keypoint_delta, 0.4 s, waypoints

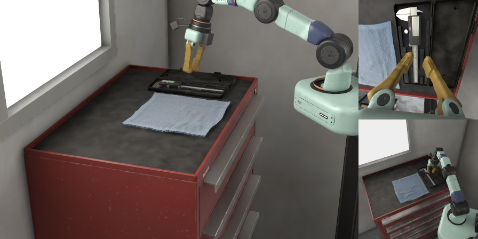R 31 624 1776, -22 97 -8, 57 19 80, 24. Camera 693, 0 41 91, 100 1 0

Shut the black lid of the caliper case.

R558513549488473442514489405
